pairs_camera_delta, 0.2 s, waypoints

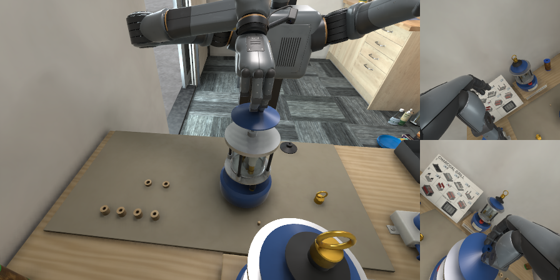R 105 -82 455, 3 79 61, -4 61 -79, 14, tips 17 29 124, 25 59 125, 6 58 125, -14 43 56. L 323 -167 274, 2 75 67, 8 -67 74, 96, tips 17 13 122, 29 -106 123, 6 -107 125, -18 -107 121. Base. Camera 562, -2 -75 -66

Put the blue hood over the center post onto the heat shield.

R: position x=+0 y=+11 z=+10 grip=-13 thumb thumb_x=+4 thumb_y=+25 thumb_z=-9 index index_x=-1 index_y=-16 index_z=-6 middle middle_x=+0 middle_y=-9 middle_z=-4 ring ring_x=+0 ring_y=+0 ring_z=+0 | L: position x=+0 y=+0 z=+0 rotation rx=-0.3 ry=-0.1 rz=+0.0 | base forward=+0 left=+0 turn_left=+0.0
